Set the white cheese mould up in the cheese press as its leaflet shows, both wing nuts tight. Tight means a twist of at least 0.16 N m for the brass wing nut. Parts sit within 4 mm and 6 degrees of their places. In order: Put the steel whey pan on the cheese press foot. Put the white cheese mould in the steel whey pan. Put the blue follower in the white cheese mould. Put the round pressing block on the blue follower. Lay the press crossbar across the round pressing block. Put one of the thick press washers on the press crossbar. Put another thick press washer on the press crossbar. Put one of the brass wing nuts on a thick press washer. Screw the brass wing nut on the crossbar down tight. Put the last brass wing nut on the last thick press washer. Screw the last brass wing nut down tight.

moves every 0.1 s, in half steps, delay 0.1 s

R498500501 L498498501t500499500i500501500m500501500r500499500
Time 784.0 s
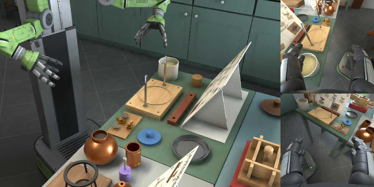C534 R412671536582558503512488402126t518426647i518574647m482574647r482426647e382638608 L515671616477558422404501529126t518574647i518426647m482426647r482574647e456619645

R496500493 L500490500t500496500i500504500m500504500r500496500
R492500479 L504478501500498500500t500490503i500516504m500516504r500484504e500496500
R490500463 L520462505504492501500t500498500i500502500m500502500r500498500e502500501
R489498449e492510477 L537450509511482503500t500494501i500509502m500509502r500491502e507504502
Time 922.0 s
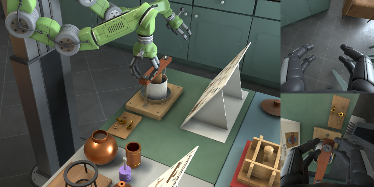C534 R505666529501600498403501526037t518473646i518526647m482527646r482474646e431626525 L564687680555577533552500415069t519543647i518457646m482458647r482543646e464635619

R464490474500528500500t500504500i500495500m500495500r500505500
R456506468500544500500
R456518468500554500500t500504500i500495500m500495500r500504500
R459524471500556500500t500504500i500495500m500495500r500504500
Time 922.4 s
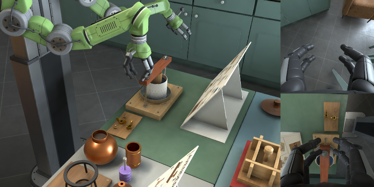C534 R496667522500600498418501557027t518478646i518521646m482521646r482479646e423626523 L564686680555577533552500415069t519543647i518457646m482458647r482543646e464635619

R462530473500558500500t500504500r500504500
R464534474502558499500t500501500i500497499m500497499e460498496 Le500502500
R469536475502558499500t500509497i500485495m500486495r500514495
R469538477500556500500t500499500i500499500m500499500r500501500
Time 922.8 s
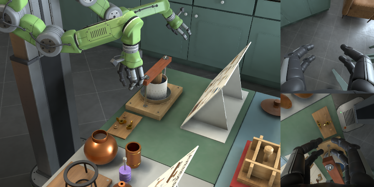C534 R490674517500600499445501583016t518482645i518515645m482515645r482485645e414627522 L564687680555577533552500415069t519543647i518457646m482458647r482543646e464636619

R470542479500556500500t500506498i500491497m500491497r500509497
R472544480499558498500t500497502i500507503m500506503r500494503
R475546482499558498500i500506502
R478548485500558500500
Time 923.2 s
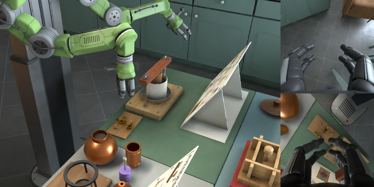C534 R484683513500600499485501599016t518483646i518515646m482515646r482485646e408629522 L564687680555577533552500415069t519543647i518457646m482458647r482543646e464636619

R482546488500556500500r500497500
R483550490500556500500m500501500
R487554491499556498500i500501500
R490558492499552498500
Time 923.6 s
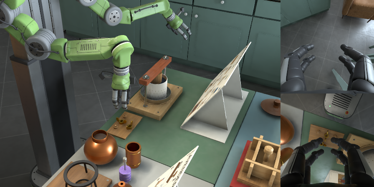C534 R482695511499600500527501596020t518482647i518518647m482518647r482482646e406631523 L564687680555577533552500415069t519543647i518457646m482458647r482543646e464636619

R492548494499536498500
R495536497499518498500
R496522499500506500500
R498508501500502500500
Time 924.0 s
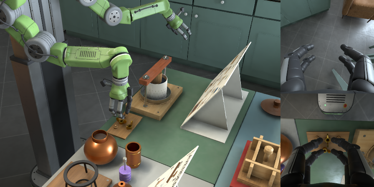C534 R481703510499600499544501590020t518482647i518518647m482518647r482482646e405633523 L564687680555577533552500415069t519543647i518457646m482458647r482543646e464636619

R498500501
hold
hold
R496506501
R496516501
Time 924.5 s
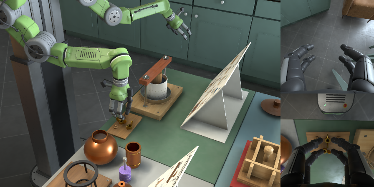C534 R481703510499600499544501590020t518482647i518518647m482518647r482482646e405633523 L564687680555577533552500415069t519543647i518457646m482458647r482543646e464636619

R498526501501500498500
R498530501
R496528501
R498522501
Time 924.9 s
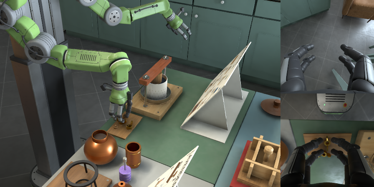C534 R481709511500600500544500590020t518482647i518518647m482518647r482482646e405635523 L564687680555577533552500415069t519543647i518457646m482458647r482543646e464636619

R498512501
hold
hold
Rt500502500i500499500m500498500r500501500
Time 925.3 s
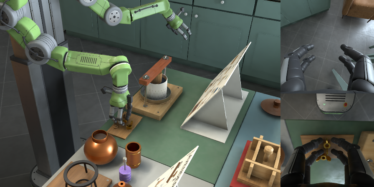C534 R481711511500600500544500590020t518482647i518518647m482518647r482482646e406635523 L564687680555577533552500415069t519543647i518457646m482458647r482543646e464636619

Rt500505500i500495500m500495500r500504500
Rt500505500m500495500
Rt500505500i500495500m500495500r500504500
Rt500505500i500495500m500495500r500504500
Rt500505500i500495500m500495500r500504500
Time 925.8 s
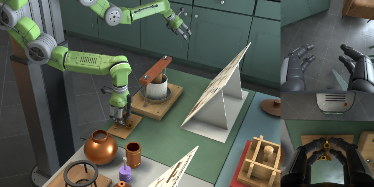C534 R481711511500600500544500590009t518488647i518513647m482512647r482486646e405635523 L564687680555577533552500415069t519543647i518457646m482458647r482543646e464636619

Rt500505500i500495500m500494500r500504500
Rt500505500i500495500m500494500r500504500
Rt500500499i500499500r500505501
Rt500503498i500495497m500495497r500504498
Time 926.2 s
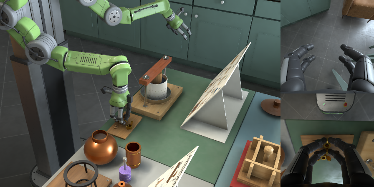C534 R481711511500600500544500590001t518492647i518509648m482507648r482490647e405635523 L564687680555577533552500415069t519543647i518457646m482458647r482543646e464636619

Rt500510495i500486493m500487493r500512494
R498500499500498500500t500516493i500479489m500479488r500520489
Rt500517491i500478488m500478487r500522488
Rt500516492i500477488
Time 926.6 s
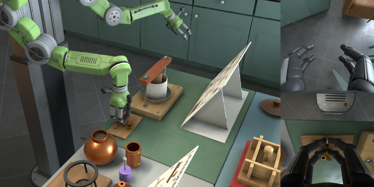C534 R481711511500600500543500590000t518494646i518508646m482506646r482491646e406635523 L564687680555577533552500415069t519543647i518457646m482458647r482543646e464636619

Rm500478488
hold
hold
R498484501
R498466501
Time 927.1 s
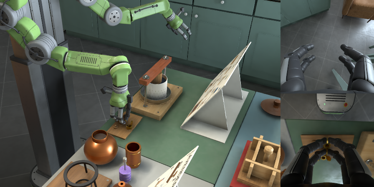C534 R481710511500600500543500590000t518494646i518508646m482506646r482491646e405635523 L564687680555577533552500415069t519543647i518457646m482458647r482543646e464636619

R497448505500498500500
R497438513500494500500
R499432521500490500500
R502432531500484500500
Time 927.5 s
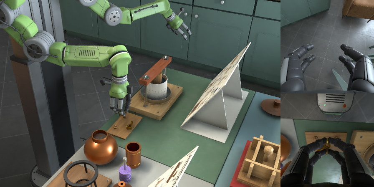C534 R481698513501600500540500592000t518494646i518508646m482506646r482491646e404632523 L564687680555577533552500415069t519543647i518457646m482458647r482543646e464636619

R505430542500478500500
R507432552501474502500
R514432560501472502500
R518432570501470502500
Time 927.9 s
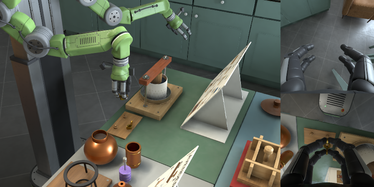C534 R483683524501600499523500597000t518494646i518508646m482506646r482491646e405627523 L564687680555577533552500415069t519543647i518457646m482458647r482543646e464636619

R524436574502470501500
R530442577502470501500
R537448579501468502500
R544452580500468500500
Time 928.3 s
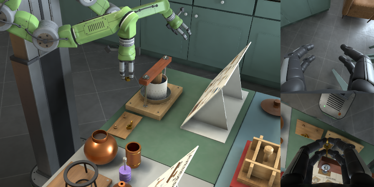C534 R491670543500600499497501600000t518494646i518508646m482506646r482491646e415621526 L564687680555577533552500415069t519543647i518457646m482458647r482543646e464636619

R550454580502468499500
R556456578502468499500
R561464575502468499500e578478537
R566470572502468499500e581484541 Le502498499
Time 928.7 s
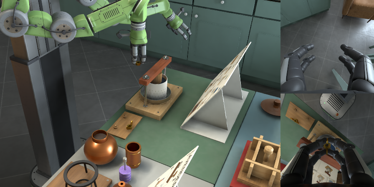C534 R502662558500600499476501597000t518494646i518508646m482506646r482491646e430616533 L564687680555577533552500415069t519543647i518457646m482458647r482543646e464636619

R573476566502468499500
R578478560501470498500
R578488552501474498500
R576496544501478498500
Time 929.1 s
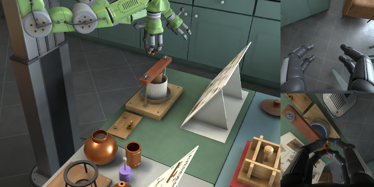C534 R518658571499600499455500590000t518494646i518508646m482506646r482491646e449610543 L564687680555577533552500415069t519543647i518457646m482458647r482543646e463635619

R566506532501484498500
R554514523503490495500
R532520512
R513522503
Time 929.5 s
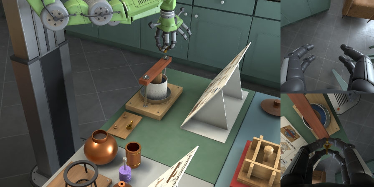C534 R530661577499600500448500585000t518494646i518508646m482506646r482491646e459606547 L564687680555577533552500415069t519543647i518457646m482458647r482543646e463635619

R501516498
R499506496499500498500
hold
hold
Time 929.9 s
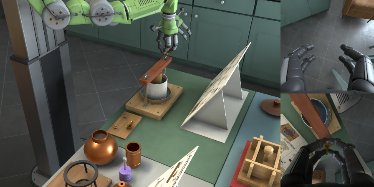C534 R531663577500600500448500585000t518494646i518508646m482506646r482491646e460607548 L564686680555577533552500415069t519543647i518457646m482458647r482543646e463635619

R496506499
R496514499
R495516497
R495512497
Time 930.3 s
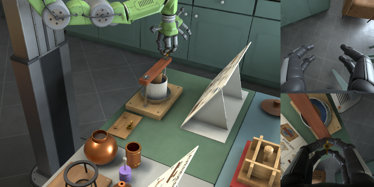C534 R531665577500600500448500585000t518494646i518508646m482506646r482492646e459608547 L564687680555577533552500415069t519543647i518457646m482458647r482543646e463635619

hold
hold
hold
hold
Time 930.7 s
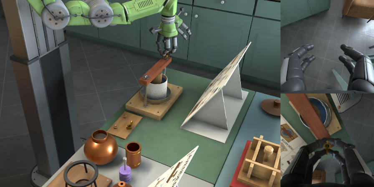C534 R531666577500600500448500585000t518494646i518508646m482506646r482492646e459608547 L564687680555577533552500415069t519543647i518457646m482458647r482543646e463635619

R499500496500522500500
R499500498500550500500
R499500498499578498500
R499500498499598498500
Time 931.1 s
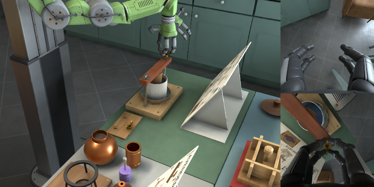C534 R531666577500600500478500597000t519494646i518508646m482506646r482492646e459607548 L564686680555577533552500415069t519543647i518457646m482458647r482543646e463635619

R499500496500610500500
R499500496500614500500
R499500496500614500500e502488499
R499500496499614498500
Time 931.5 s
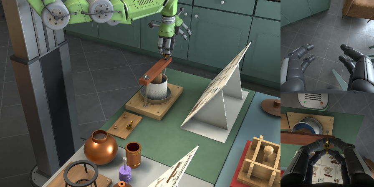C534 R531666578500600500556500583000t519494646i518508646m482506646r482492646e459603548 L564687680555577533552500415069t519543647i518457646m482458647r482543646e463635619

R499500496499616498500e502494499
R498500494500616500500
R498500494500614500500e504494499
R498500494499612498500e502502499
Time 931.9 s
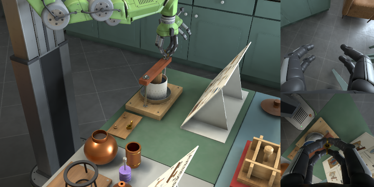C534 R531666578500600500599500514000t519494646i518508646m482506646r482492646e460601548 L564687680555577533552500415069t519543647i518457646m482458647r482543646e463636619

R498500494499606498500e502500499
R497500495500590500500t500512494i500483492m500484492r500517492e502506501 Le502496501
R497500495500554500500t500504499i500494498m500494498r500506498
R497500495500520500500t500499500i500501500m500501500r500499500
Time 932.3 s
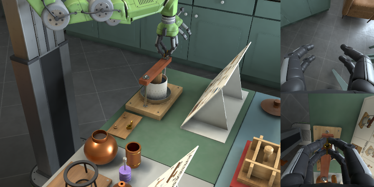C534 R531666577500600500589500454000t519493647i518508646m482506646r482491646e459603547 L564687680555577533552500415069t519543647i518457646m482458647r482543646e463636619

Rt500499500i500501500r500499500
R497502495498502501500t500499499i500502499m500502499r500499499
Rt500499499i500502499r500498499
R498498499t500495499i500505500m500506500r500495500
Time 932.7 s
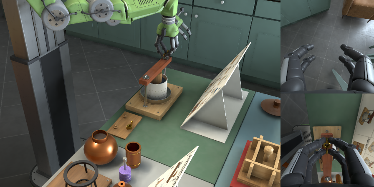C534 R531667577500600499588500452004t519490647i518510646m482508646r482489646e460603547 L564687680555577533552500415069t519543647i518457646m482458647r482543646e463636619

Rt500495500r500494501
Rr500497501
Rm500502500r500500501
R496496499
R496486499m500501500
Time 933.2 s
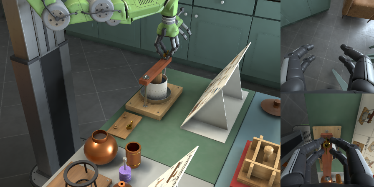C534 R531666577500600499588500452013t519485646i518514646m482514646r482485647e460602547 L564687680555577533552500415069t519543647i518457646m482458647r482543646e463636619

R498474499502500499500
R499462498505502497500
R502460493512504491500t500503500i500498500m500498500r500504499
R509472485529510478500t500505500i500496500m500496500r500506499e463538460 Le502498501
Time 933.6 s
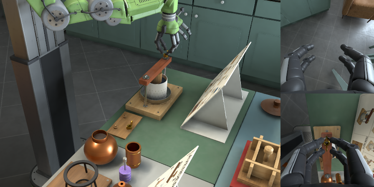C534 R532660577502600502587499452013t519485647i518514646m482514646r482485647e458601546 L564687680555577533552500415069t519543647i518457646m482458647r482543646e463636619

R515486479545516467500t500505500m500496500r500506500e441568441 Le502496501
R516492475554518463500t500505500i500496500m500496500r500505500
R518496475555518465500t500505500i500496500m500496500r500505500
R514510482541512475500t500505500i500496500m500496500r500505500
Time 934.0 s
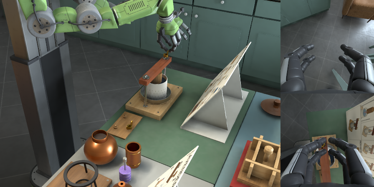C534 R537657573529588537580499440000t519493647i518509646m482509646r482493647e444616533 L564686680555577533552500414069t519543647i518457646m482458647r482543646e463635619

R508524492523506486500i500496500m500495500
R504530499511502493500t500502499i500497499m500497499r500503499
R494528500503502497500t500508496i500489495m500489495r500511494
R462516498t500505498i500494497m500494497r500507497
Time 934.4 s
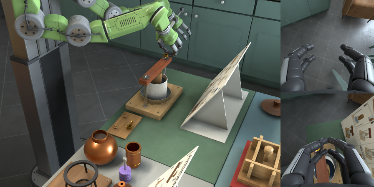C534 R538662572535582545578500438000t519494647i518508647m482507647r482494647e440621530 L564687680555577533552500415069t519543647i518457646m482458647r482543646e464635619

R432506493
R443502494
R475498498t500504498m500495498r500505498
Rt500503498
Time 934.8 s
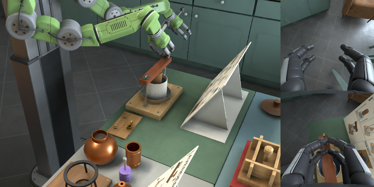C534 R528663571536582545578499437000t519495647i518507646m482507647r482495647e431624529 L563686680555577533552500415069t519543647i518457646m482458647r482543646e463635619

Ri500495498
hold
hold
R477498531
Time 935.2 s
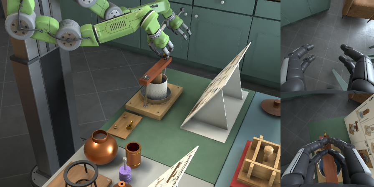C534 R529664572536582545578500437000t519495646i518507646m482507647r482495647e431624529 L564687680555577533552500415069t519543647i518457646m482458647r482543646e464635619

R465498563m500496498
R493496576r500503498
R534498566
R566498532t500503499
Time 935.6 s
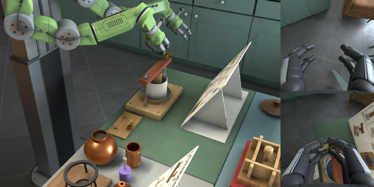C534 R527663584536582544578500437000t519495646i518507646m482508646r482495646e434623534 L563686680555577533552500415069t519543647i518457646m482458647r482543646e464635619

R575500493i500496498
R557500456
R524508426m500502500r500507497
R476500426
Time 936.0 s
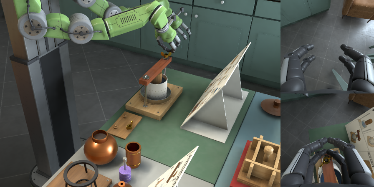C534 R540664581536582544578500437000t519495646i518507646m482505645r482493647e442620533 L564687681555577533552500415069t519543647i518457646m482458647r482543646e464635619

R436498444
R419500484t500502498
R422506527m500499500
R463500563
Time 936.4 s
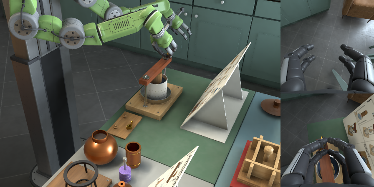C534 R527663574537582545578500437000t519494646i518507646m482508645r482495646e429624530 L563686680555577533552500415069t519543647i518457646m482458647r482543646e463635619

R504502578
R545500561t500503499
R569500527
R568498482
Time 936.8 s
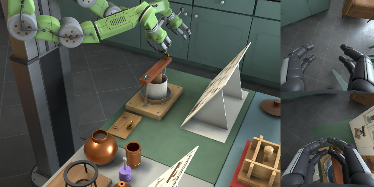C534 R533664585535583543578500437000t519494646i518507646m482500642r482490647e438621535 L564686680555577533552500414069t519543647i518457646m482458647r482543646e464635619

R556496452m500505503r500507497
R516508428m500506503e504510474 Le500498500
R473504429e465522470
R434502455e438524477
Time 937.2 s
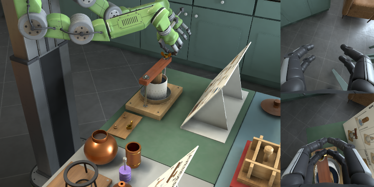C534 R539664576536582545578500437000t519494646i518507646m482506645r482491647e440621531 L564687681555577533552500415069t519543647i518457646m482458647r482543646e464635619

R414502487m500499500r500508497e431522489
R428506533t500502499i500497499
R464498567
R513498575
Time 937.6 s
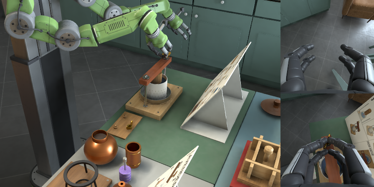C534 R526664577537582545578500437000t519494646i518507646m482509646r482495645e429624531 L563686680555576533552500415069t519543647i518457646m482458647r482543646e463634619

R553500559
R571500517
R568498476m500498499
R540506440
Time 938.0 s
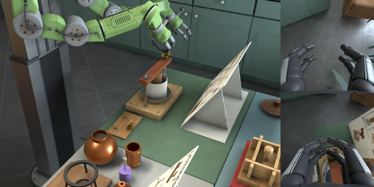C534 R538664584536582544578500437000t519494646i518507646m482506645r482493646e442620535 L564687681555577533552500415069t519543647i518457646m482458647r482543646e464634619

R504502420
R458498433
R425498460
R419504505
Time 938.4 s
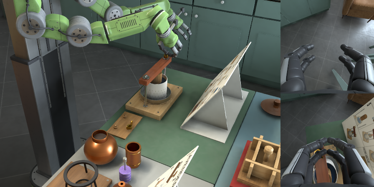C534 R533664572536582545578500437000t519494646i518507646m482507645r482494646e434623530 L564687680555577533552500415069t519543647i518457646m482458647r482543646e463634619

R438502547
R479500572
R515498575
R521476548t500503499
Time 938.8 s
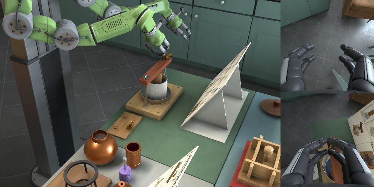C534 R526664582536582544578500437000t519494646i518507646m482508645r482495646e432623533 L563686680555577533552500415069t519543647i518457646m482458647r482543646e464634619

R508456516498496501500r500502499
R500466494485482500500t500498500i500500499m500502500r500498500
R498488484470466497500t500491500i500507500m500508501r500490501
R499500482461454500500t500487500i500512501m500513501r500486501
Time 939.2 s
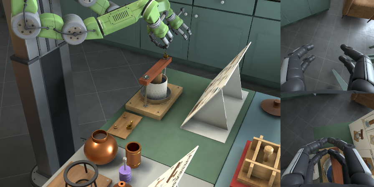C534 R529659585531586539585493448002t519491646i518509646m482510645r482492646e437619536 L564686680555577533552500415069t519543647i518457646m482458647r482543646e463634619

R504502482457446501500
R506502484458444505500m500506500
R506504484461442508500i500502500m500501500r500498500
R506504484463440510500
